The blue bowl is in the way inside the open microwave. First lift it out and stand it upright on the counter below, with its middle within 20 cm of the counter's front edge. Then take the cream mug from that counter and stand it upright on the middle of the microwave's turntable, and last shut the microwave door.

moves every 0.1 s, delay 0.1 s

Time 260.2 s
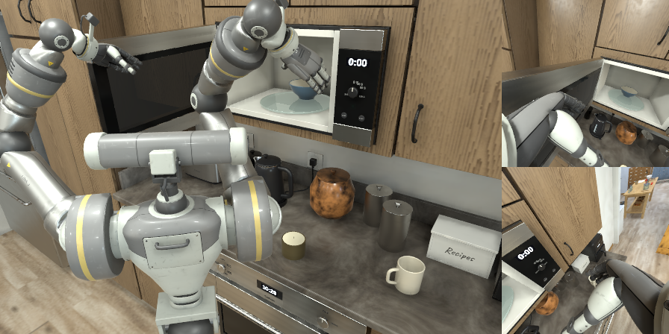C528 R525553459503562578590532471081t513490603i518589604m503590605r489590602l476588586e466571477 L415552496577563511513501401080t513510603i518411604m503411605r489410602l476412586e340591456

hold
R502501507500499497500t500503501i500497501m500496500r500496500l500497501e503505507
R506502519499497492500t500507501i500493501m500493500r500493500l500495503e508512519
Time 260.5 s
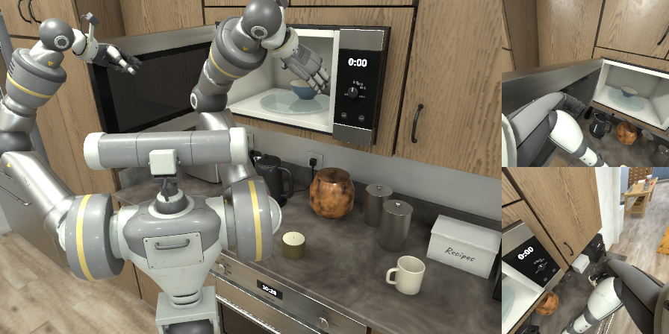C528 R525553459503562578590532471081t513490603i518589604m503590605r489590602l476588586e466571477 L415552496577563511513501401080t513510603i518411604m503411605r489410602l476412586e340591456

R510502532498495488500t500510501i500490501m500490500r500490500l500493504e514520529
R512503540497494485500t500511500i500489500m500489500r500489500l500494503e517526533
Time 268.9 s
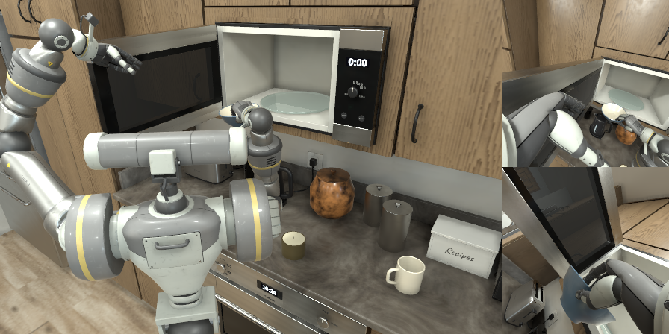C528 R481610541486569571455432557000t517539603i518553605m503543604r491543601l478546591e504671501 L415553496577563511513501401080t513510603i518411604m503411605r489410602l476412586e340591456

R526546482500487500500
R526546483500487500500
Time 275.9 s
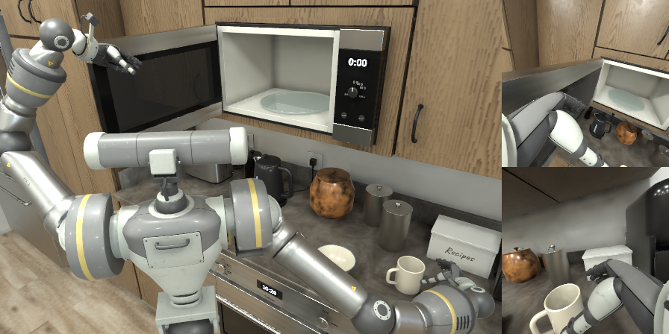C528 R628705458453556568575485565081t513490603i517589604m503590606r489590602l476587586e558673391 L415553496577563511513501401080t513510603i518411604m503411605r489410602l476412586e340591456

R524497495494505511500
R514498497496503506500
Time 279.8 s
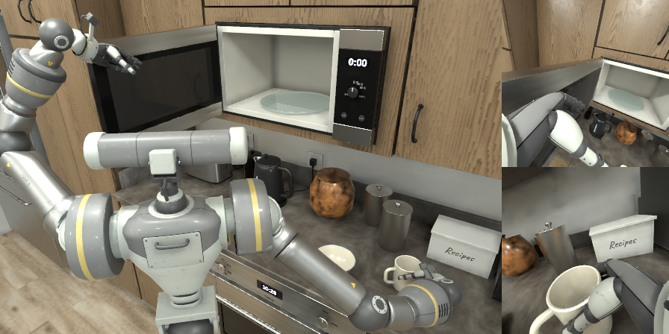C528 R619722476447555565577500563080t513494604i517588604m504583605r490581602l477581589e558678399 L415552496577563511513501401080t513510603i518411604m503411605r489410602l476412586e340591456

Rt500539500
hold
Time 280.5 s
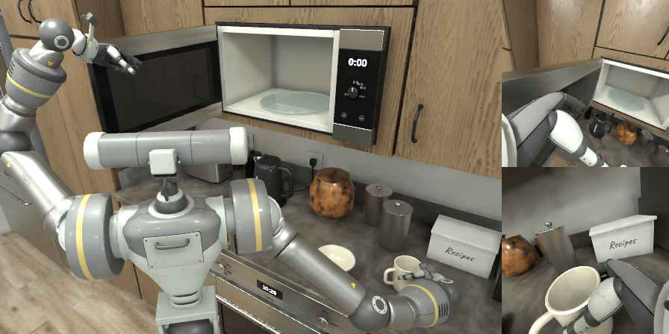C528 R619721476447555565578500563079t512492604i517586605m504581606r490579602l477581589e558678398 L415553496577563511513501401080t513510603i518411604m503411605r489410602l476412586e340591456

R500485500
R500476501
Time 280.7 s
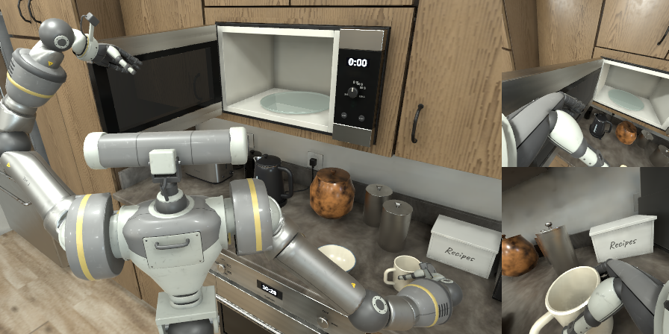C528 R619721476447555565577500563079t511493604i518586605m504581605r490580602l477581589e558678398 L415553496577563511513501401080t513510603i518411604m503411605r489410602l476412586e340591456

R500473501t504540501i499481503
R500477500
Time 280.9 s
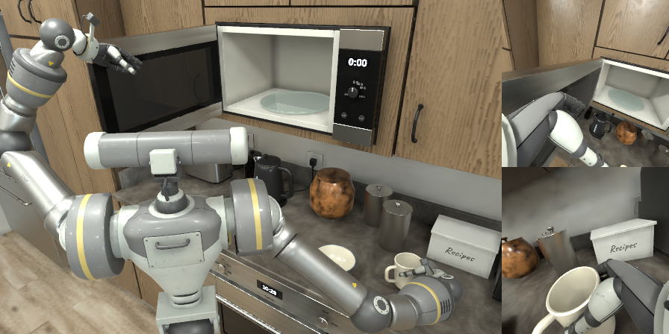C528 R619716477447555565578500563079t510493604i518586605m504582605r489580602l477581589e558676396 L415553496577563511513501401080t513510603i518411604m503411605r489410602l476412586e340591456

R500484500e503490493
R500491500
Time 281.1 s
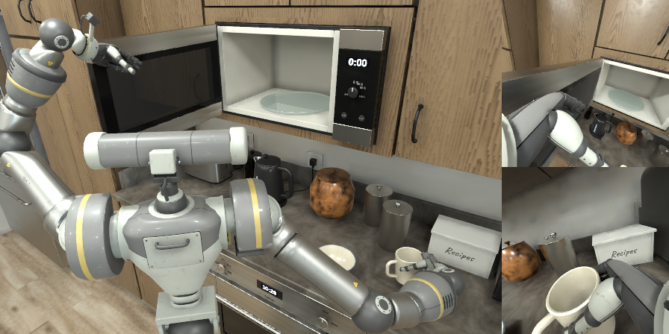C528 R619711477447555565577500563079t511492604i517586605m503582605r489580602l477581589e559674394 L415552496577563511513501401080t513510603i518411604m503411605r489410602l476412586e340591456

hold
hold
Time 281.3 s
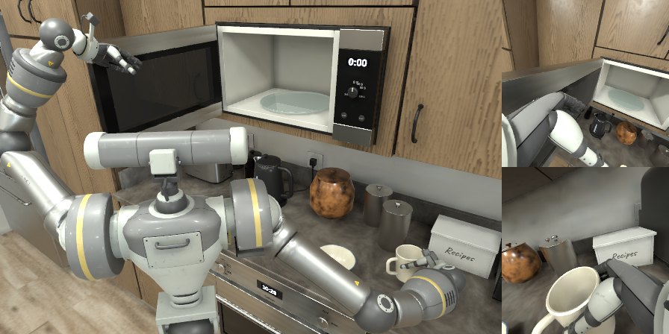C528 R619709477447555565578500563079t511492604i517586605m503582605r489580602l477581589e559672393 L415553496577563511513501401080t513510603i518411604m503411605r489410602l476412586e340591456

hold
R489495507500499501500
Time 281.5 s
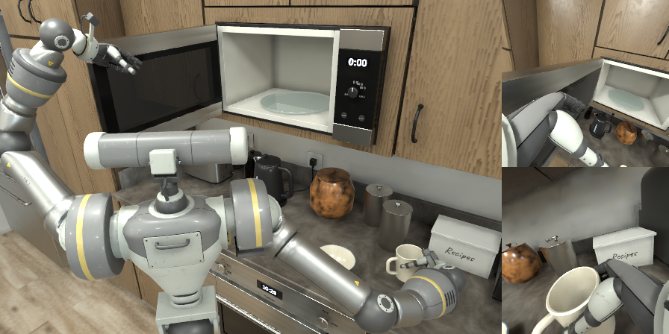C528 R619709477447555565578500563079t511492604i517586605m503582605r489580602l477581589e559672393 L415553496577563511513501401080t513510603i518411604m503411605r489410602l476412586e340591456

R477491515501497501500t505540501i499482503m500488500r501498501l500501500e494503493
R466487522501496501500e492506492
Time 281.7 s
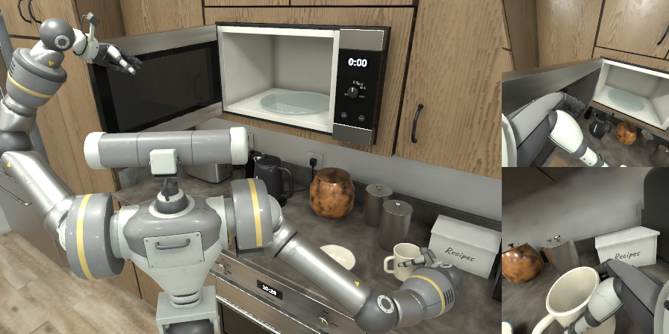C528 R616708479446554564577500564079t511492604i517586605m503581605r489580602l477581589e559672392 L415552496577563511513501401080t513510603i518411604m503411605r489410602l476412586e340591456

R459485527501495502500r501496501e491509494
R456484529501494502500t505540501r501492500e492508496
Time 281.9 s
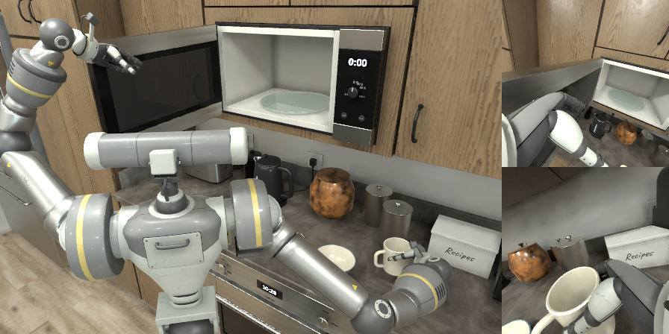C528 R605705485443553562574501567079t512492604i516586605m503581606r490580603l477582589e556674389 L415553496577563511513501401080t513510603i518411604m503411605r489410602l476412586e340591456

R456483530501494502500e496504498
R456484530501494502500r500495500e496506501
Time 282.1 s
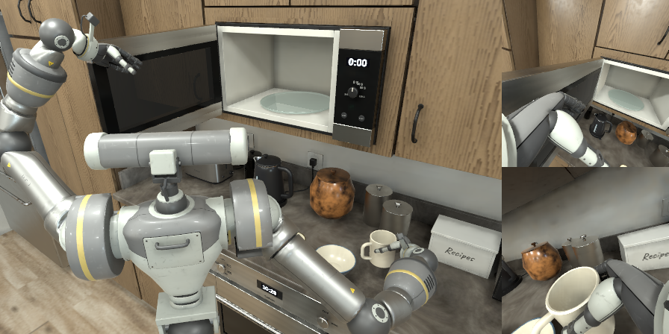C528 R598702490440552561572501570079t513492604i516586605m503581606r490579603l477582589e555675389 L415552496577563511513501401080t513510603i518411604m503411605r489410602l476412586e340591456

R455484530501494502500t502540501r501500500e499504503
R456482529501495502500
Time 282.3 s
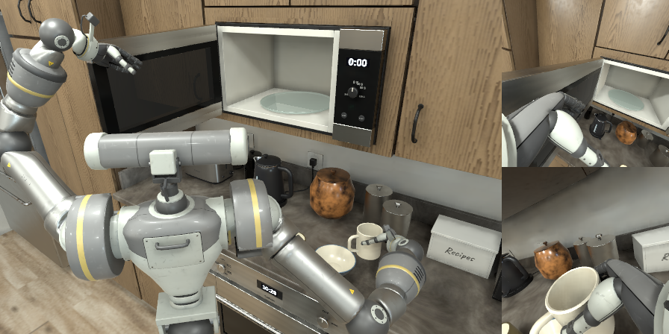C528 R588699496437551558568502573079t513492604i516586605m503581606r489578602l477582589e555676389 L415552496577563511513501401080t513510603i518411604m503411605r489410602l476412586e340591456

R456481529501495502500e505499506
R456479528501495501500r500496501e505502510
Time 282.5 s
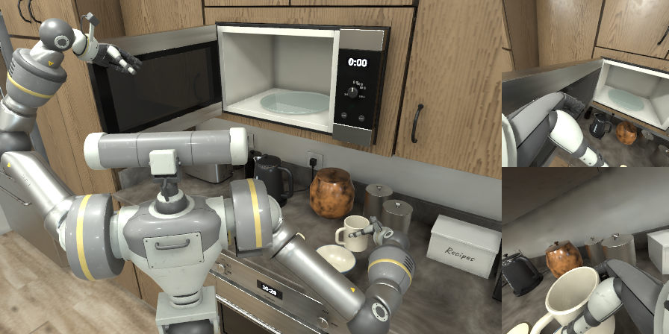C528 R578695502434550556566502575079t512492604i516586605m503581606r490580602l477582589e555676390 L415553496577563511513501401080t513510603i518411604m503411605r489410602l476412586e340591456

R457476527501495501500e509497511
R459472525500495502500i500483503r500494501e513491512
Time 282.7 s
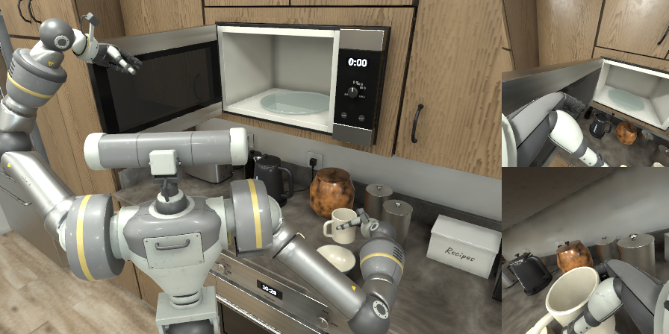C528 R569690508432549554563502578079t512492604i516586605m503581606r490579603l477582589e556676392 L415553496577563511513501401080t513510603i518411604m503411605r489410602l476412586e340591456

R460469523500496502500e510498517
R462465522501497502500e509500519
